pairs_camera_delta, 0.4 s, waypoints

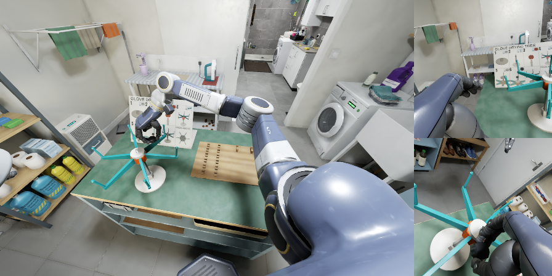R -227 3 574, 1 73 69, -93 26 -27, 23, tips 15 28 124, 24 66 125, 6 67 125, -10 43 56, -22 41 51. L -544 154 365, 43 29 85, 28 86 -43, 96, tips 15 12 123, 21 -106 124, 4 -106 125, -13 -107 122, -28 -104 102. Base. Camera 1532, 0 -72 -69

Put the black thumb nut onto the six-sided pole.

R: position x=-71 y=+22 z=-12 rotation rx=+0.1 ry=-15.6 rz=-14.2 grip=-15 thumb thumb_x=+1 thumb_y=+14 thumb_z=-4 index index_x=-1 index_y=-7 index_z=-2 middle middle_x=+0 middle_y=-8 middle_z=-3 ring ring_x=+0 ring_y=+0 ring_z=+0 little little_x=+0 little_y=+0 little_z=+0 | L: position x=-1 y=+1 z=+0 | base forward=+0 left=+0 turn_left=+0.0
